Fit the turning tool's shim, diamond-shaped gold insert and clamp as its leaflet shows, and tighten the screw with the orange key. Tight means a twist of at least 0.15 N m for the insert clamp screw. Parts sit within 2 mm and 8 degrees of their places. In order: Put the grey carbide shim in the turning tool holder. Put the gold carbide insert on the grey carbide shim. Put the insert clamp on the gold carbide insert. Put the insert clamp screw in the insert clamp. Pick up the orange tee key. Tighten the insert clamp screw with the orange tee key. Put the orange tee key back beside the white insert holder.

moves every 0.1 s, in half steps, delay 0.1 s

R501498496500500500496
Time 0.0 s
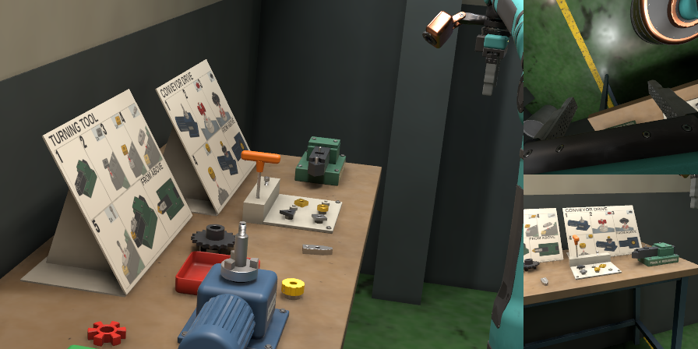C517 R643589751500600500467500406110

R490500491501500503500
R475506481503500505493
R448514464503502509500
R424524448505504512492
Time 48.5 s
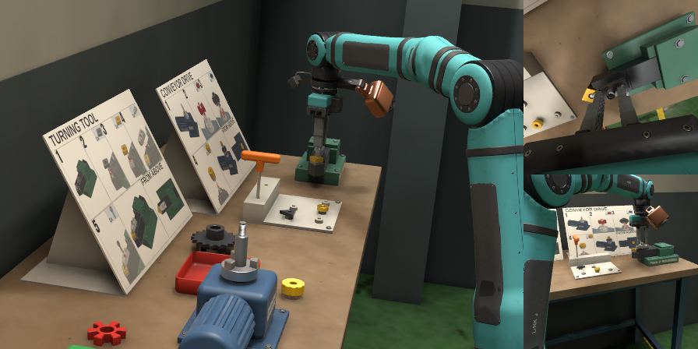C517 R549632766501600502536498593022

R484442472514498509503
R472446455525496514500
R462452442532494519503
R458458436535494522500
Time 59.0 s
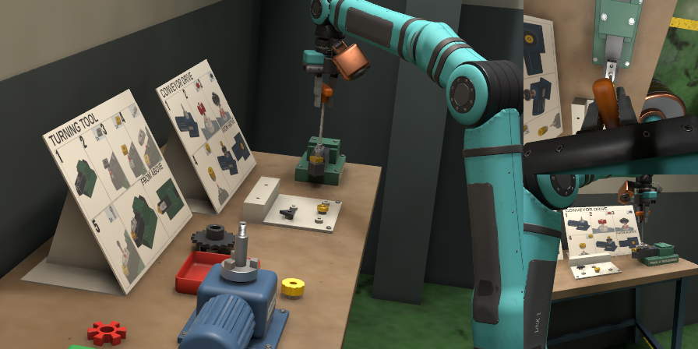C517 R549608767500600499599500517019

R501504496
R501506496500506500500
R501502498500542500500
R503500499500582500500
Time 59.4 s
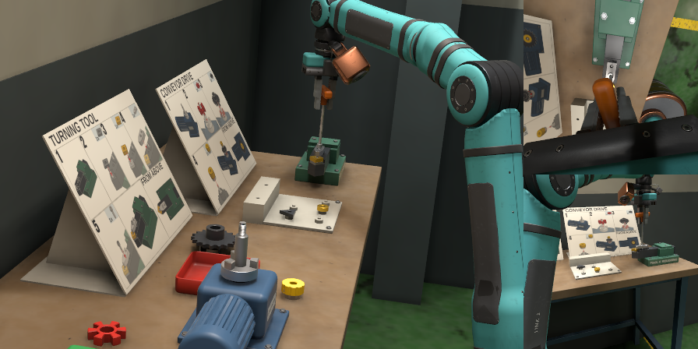C517 R549610767500600500599500516019

R503498497500610500500
R503498497502616501500
R503498497502618501500
R503498497500618500500
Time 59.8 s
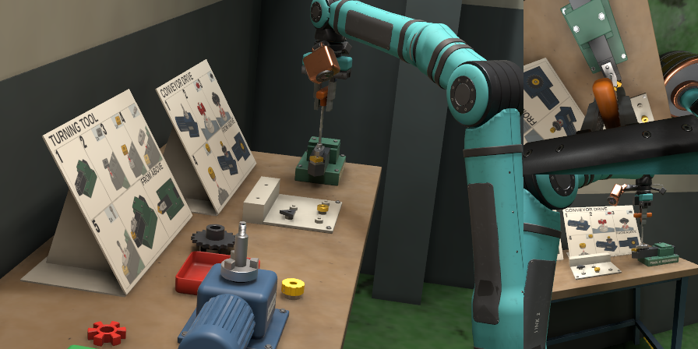C517 R549610767500600500590500457019

R503498497500618500500
R503498497502618501500
R504498495502618501500
R504498495502618501500
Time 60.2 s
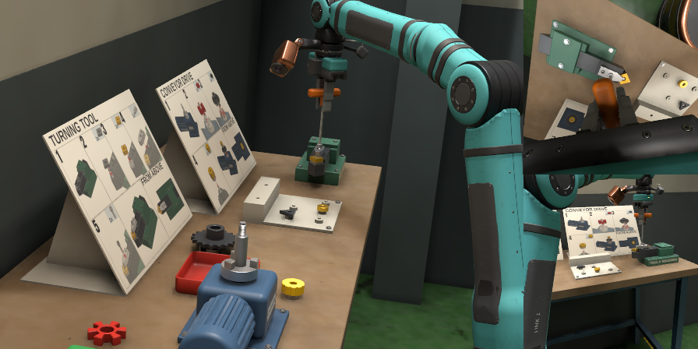C517 R549610766500600499535499406019

R501498496500618500500
R501498496501618498500
R501498496501616498500
R501498496501616498500
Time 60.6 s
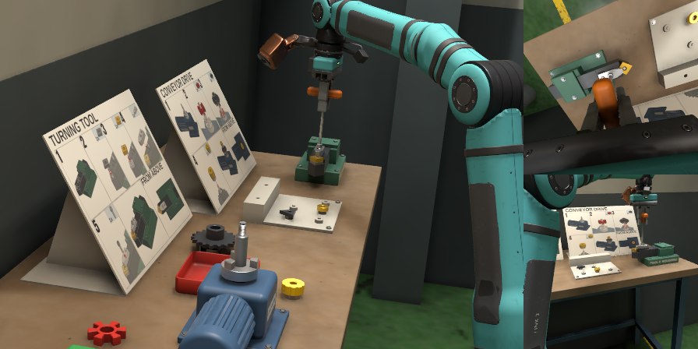C517 R549610766500600500460500408019

R501498496500618500500
R501498496500618500500
R501498496501618498500
R501498496501618498500
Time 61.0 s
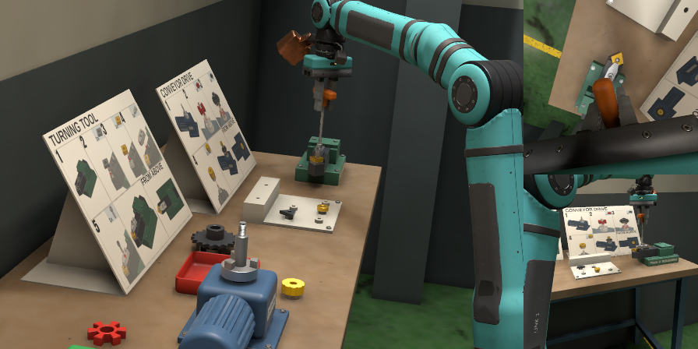C517 R549611766499600500408499461019

R501498496499618497500
R501496496501618498500
R501498496499618497500
R501498498499618497500
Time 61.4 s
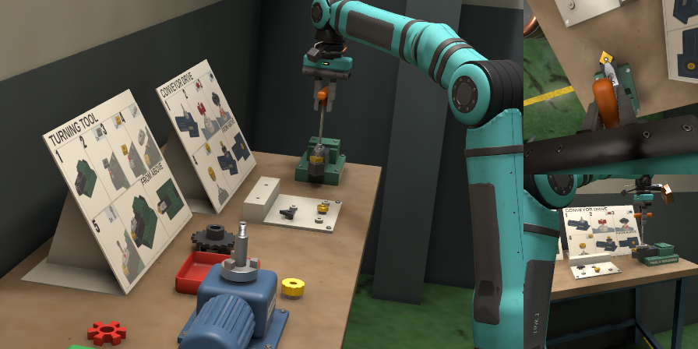C517 R549611766500600500407500536019

R501496498499616497500
R501496498499616497500
R501496496501618498500
R501496496500618500500
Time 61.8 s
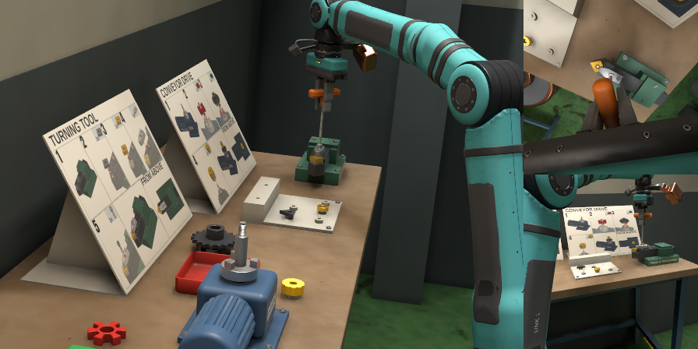C517 R548611766500600500457500590019

R503496499498618499500
R503496499498618499500
R503496499498618499500
R503498497501610498500
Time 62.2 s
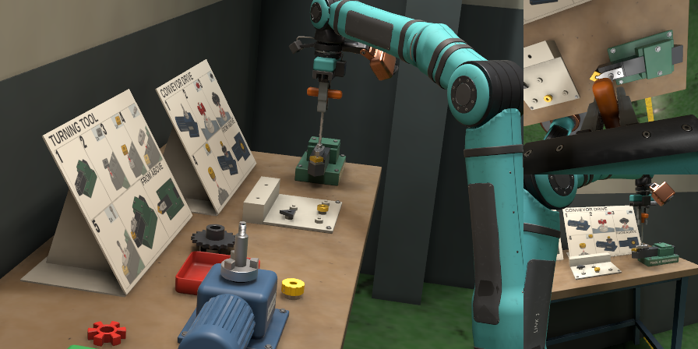C517 R548611766500600500532500595019

R503496497498574499500
R501496498498536499500
hold
R501496496
